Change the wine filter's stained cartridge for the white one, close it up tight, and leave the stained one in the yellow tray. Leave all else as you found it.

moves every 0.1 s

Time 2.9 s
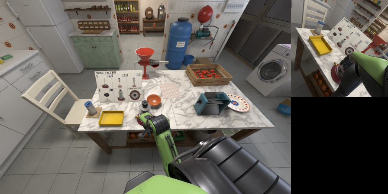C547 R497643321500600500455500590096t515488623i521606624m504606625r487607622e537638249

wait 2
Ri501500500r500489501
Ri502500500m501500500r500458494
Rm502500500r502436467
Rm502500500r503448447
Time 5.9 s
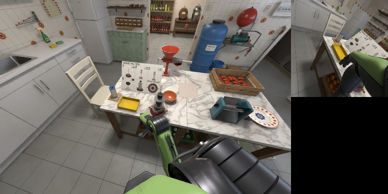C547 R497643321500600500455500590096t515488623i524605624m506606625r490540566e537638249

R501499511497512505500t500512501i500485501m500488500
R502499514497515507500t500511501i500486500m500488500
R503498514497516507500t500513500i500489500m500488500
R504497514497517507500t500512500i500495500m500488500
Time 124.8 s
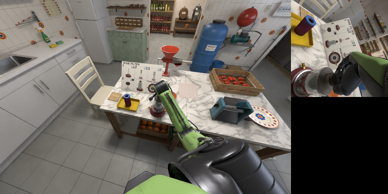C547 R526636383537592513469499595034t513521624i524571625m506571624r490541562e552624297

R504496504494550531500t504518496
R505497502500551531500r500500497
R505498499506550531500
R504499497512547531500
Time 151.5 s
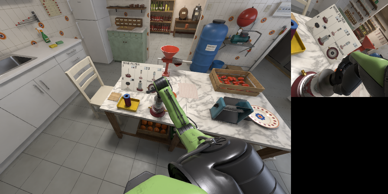C547 R526636383521598501499499600035t513522624i524572625m506571624r490540561e550622302

R505499500507550531500
R505500498513546532500r500501497
R505500497517539530500
R503500498513524520500
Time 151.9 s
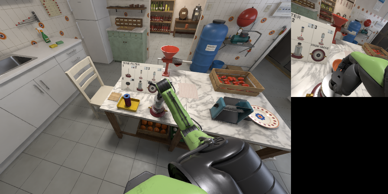C547 R526636383480597517560499580035t513522624i524572626m506571624r490541557e557623298

Rt505516496i499493498r500501499
R500499501501502502500
hold
hold
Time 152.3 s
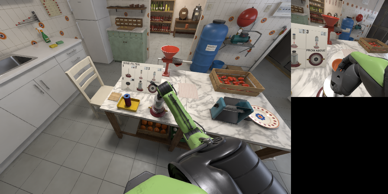C547 R527636383475594523567500575035t514522624i524572625m506571624r490542556e559623296

R500499501501501501500t504512498i499495499m500496500r500501500
R499499502500499500500t501504500i500498500m500499500r500501500
R497499504492487488500t500499500i500501500m500501500r500499500
R495498505484471476500t500498500i500502500m500503500r500499500
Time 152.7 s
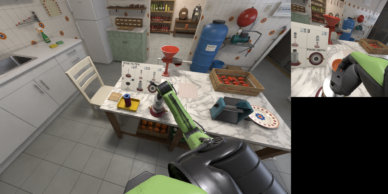C547 R526636383479596518561499579037t514520624i524572625m506571625r490543556e557623298

R494499505484460470500t499497500i500504500m500504500
R494500502489454470500i500504500m500504500
R495500499495451470500t499498500m500502500
R496500496501450470500
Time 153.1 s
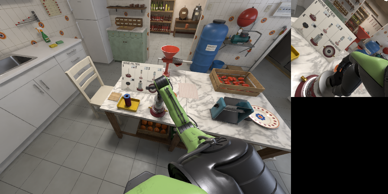C547 R526636383520598501501499600044t514517624i524576625m506576625r490542556e551621302

R496502495507451470500t500499500m500501500r500499503
R496504494512453469500t501506500i500496500m500497501r500498510
R498504493519455470500i500495500m500496501
R499505493522460473500i500495500
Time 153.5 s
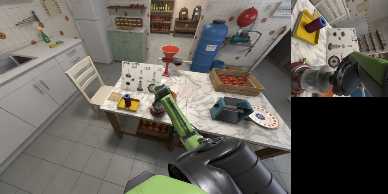C547 R526636383548577541436498577039t514520625i524574625m506574625r490540564e557627290

R499503495515476484500t501500500i500499500
R500501499504494496500t500506499i500496500m500497499
R499499504490514509500t500512497i499493498m500493497r500500497
R499497506481530520500t500517496i499490498m500491497
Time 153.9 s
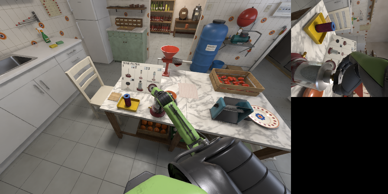C547 R526637383548570553427499568037t515521624i524574626m506573625r490540565e560628287

R501496507480540527500r500500497
R503496506484545530500t502518496r500500497
R504497505489548531500r500500497
R505498504495550531500t503518496
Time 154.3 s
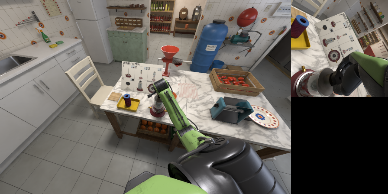C547 R526636383531595507481499598035t513521624i524571625m507571624r490540561e551623300

R506498502501550531500r500501497
R506499499507549531500
R505501497514545531500
R506501496517539530500t504513498i499495499m500495499r500500499
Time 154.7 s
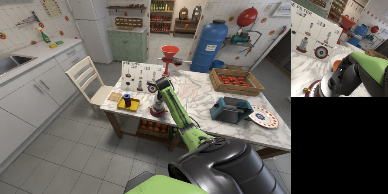C547 R526636383488599509550498587035t513522624i524571625m507572624r490541558e554622300

R504501497513524520500t501504500i500498500m500498500r500499500
R501501500505507507500t500499500i500501500m500501500r500500501
R497500503493487489500t499498500i500502500m500502500r500500501
R495499504484471476500t499497500i500503500m500504500
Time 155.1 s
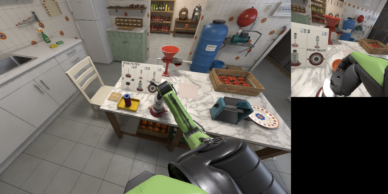C547 R526636383479596518561498579038t513519624i524572625m506573625r490541559e557623298

R495499504484460470500t499497500i500504500m500504500
R495500502489454469500i500503500m500502500
R495500499495451470500t500499500m500501500r500500502
R495501497500451470500t501499500m500501500r500499504
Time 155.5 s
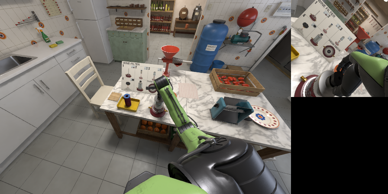C547 R526636383520598501501499600044t513517624i524576625m507576625r490541559e551622302

R496502495506452469500t502500500i500501500r500499505
R496503494512453469500t502506500i499496500m500497501r500500505
R498504493519455470500i499495500
R499505493523459473500m500496500
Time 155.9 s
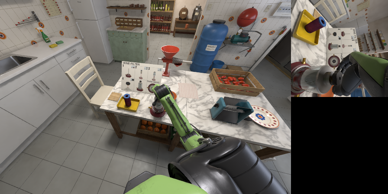C547 R526636383548578541437499577039t515520625i524574625m507574625r490540565e557627290

R500503495515475484500t501500500i500499500m500498500r500500501
R500501498503495496500t500506499i500496499m500497499r500500499
R499499503490515510500t501512498i500492499m500493498r500500497
R499497506482530520500t501517496i499490498m499491497
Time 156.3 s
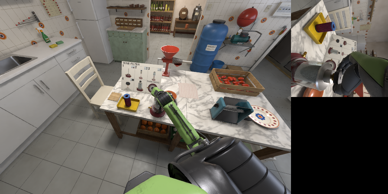C547 R526637383548570553427499568036t514522624i524573625m507573625r490540565e560628286

R501496506480539527500r500500497
R502496506483545530500t503518495i499491498m499493498r500500497
R503496505489549531500t504518496
R504497504495550531500t505518496m500494499r500500497
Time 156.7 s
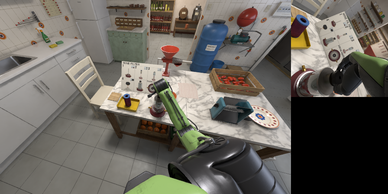C547 R526637383531595507481499598034t513522624i524572625m506571624r490540561e551623300

R505498502502550531500r500501497
R505498500507550531500
R505499498514546532500
R505500497518539530500t506518496r500501498
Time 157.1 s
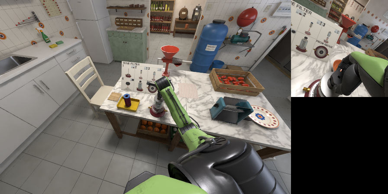C547 R526636383488599508550499587034t513522624i524572625m506570624r490541558e554622300

R503500498513523519500
R501500500505509508500
hold
hold
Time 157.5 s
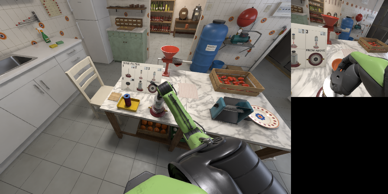C547 R527636383475594523567500574034t514522624i524572625m506570624r490542556e559623296

R499500502501500501500t504514498i499493499m500497500r500501500
R498500503500498499500t501505500i500498500m500499500r500501500
R496499504492486488500t500499500i500501500m500501500r500499500
R495499506485471476500t500498500i500502500m500502500r500499500
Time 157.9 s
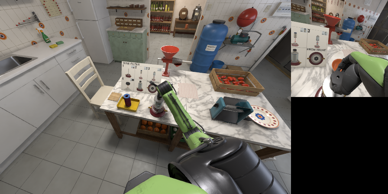C547 R526636383480596517561499579036t514521625i524573626m505571624r490543556e556623298

R493499506485459470500t500497500i500503500m500503500
R493500503489452468500t500497500i500504500m500504500
R495500499495450469500
R496501496501450469500t500503500i500494500m501497501r500498510
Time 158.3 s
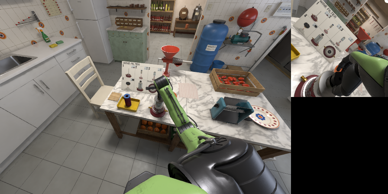C547 R526636384521598501499499600044t514517625i524576626m506575624r490542556e551622302

R496502495508451469500t501502500i500494500m501497501
R496503494512455471500i500494500m501496501
R497502496508473481500t501505499i499499499m500500499
R499501498502494495500t501511498i499495499m500497499r500501499
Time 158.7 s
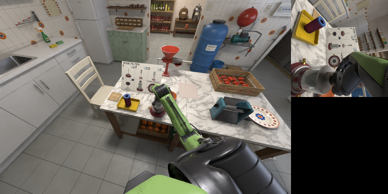C547 R526636383547582534443499582038t515519625i524573626m507572626r490540566e554626293

R501500502494517512500t501517496i499491498m500494497r500500497
R502498505489535523500t501517496i499490498m500492498
R503497505490545529500t502517497i499489498r500500497
R504497504495548530500r500500497
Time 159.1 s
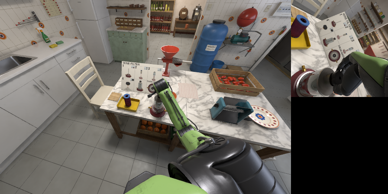C547 R526637383531595507481499598035t513521624i524571625m507571624r490540563e551623300

R505498502501549530500t505517497i499491498
R505499499507549530500t506518496r500500497
R505500497514546532500
R505500496518540531500t505513497i499494498m499496499
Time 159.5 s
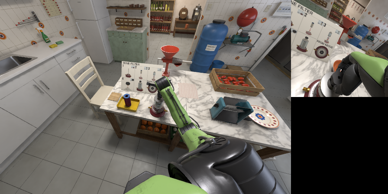C547 R526637383489599508549498587034t512521624i524571625m507570624r490540559e554622300

R503500497513525521500t501504500i500498500m500499500r500500501
R500500500505508507500t499499500i500501500m500501500
R497499503493487489500t499497500i500502500m501502500
R495499505484470476500t500497500i500503500m500504500
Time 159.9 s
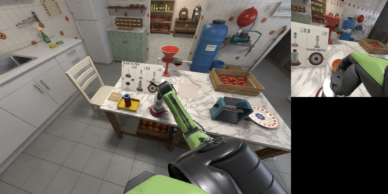C547 R526636383479596518561499579038t512519624i524573626m506572624r490540560e557623298

R494499504484459469500t500496500i500505500m500505500r500500501
R494500502489453469500t501497500m500505501r500500503
R495500499496450469500t502498500m500503501r500500504
R495501496501450469500t503506500i500495500m500497501r500500505
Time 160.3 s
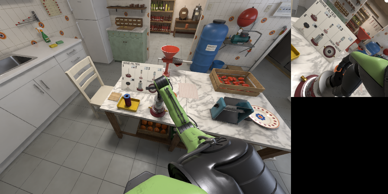C547 R526636384521598502499499600047t513516624i524577626m506577625r490540563e551622302

R496502494507451469500m500495500
R496503494511455471500t501506500i500494500m500495500
R497502496509472482500t500501500i500499500m500498500
R499501499502494496500t500506499i499496499m500497499r500500499
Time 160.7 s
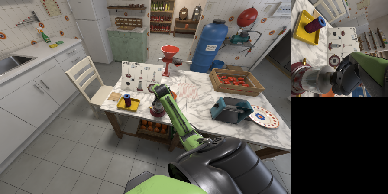C547 R526636383547582533443499582038t516520625i524573626m506573626r490540566e554626293

R501499503494517512500t500513497i499493498m500494498r500500497
R502498505489535523500t500512498
R503498505491545529500i499492499r500500497
R504498504495548530500t502514498m500494499r500500497
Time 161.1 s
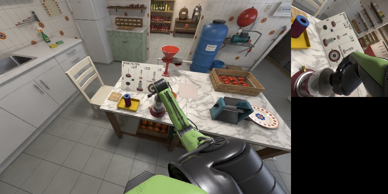C547 R526637383530595507481499598036t513521624i524571625m507572625r490540563e551623300

R506498502501549530500t504516497i499493499
R506499500506548530500t504518496i499492498m499493498r500500497
R505500497513546531500t504518496r500500497
R506501496518540531500
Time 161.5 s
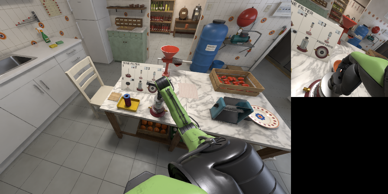C547 R526636383489599508549499587034t513522624i524571625m506571624r490540560e554622300

R504501497513524520500t505517496r500501497
R502500499505509508500
hold
Rm501495500r500501499
